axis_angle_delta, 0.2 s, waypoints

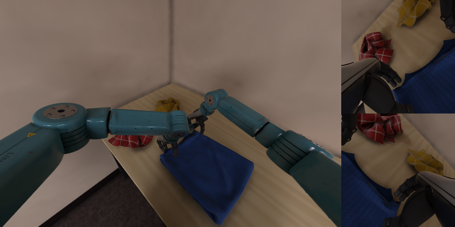R 622 -133 848, -18 -17 -97, 71 66 -25, 51, tips 15 14 124, 21 80 126, 4 80 126. L 495 3 849, -18 -18 -97, -71 -66 25, 53, tips 15 -13 124, 21 -81 125, 4 -81 125. Base. Head 0 40. Camera 164 0 1344, 77 0 -64, 0 -100 0

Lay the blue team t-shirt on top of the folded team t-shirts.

right position: -0.4 -0.5 -0.2; rotation: 0.71 -0.71 0.00 2.8; gripper: 5.9; thumb: 0.0 -0.6 0.0; index: 0.0 0.6 0.0; middle: 0.0 0.6 0.0
left position: -0.5 -0.3 -0.2; rotation: 0.78 -0.63 0.00 3.2; gripper: 6.0; thumb: 0.0 0.5 0.0; index: 0.0 -0.5 0.0; middle: 0.0 -0.5 0.0
base: 0.0 0.0 0.0
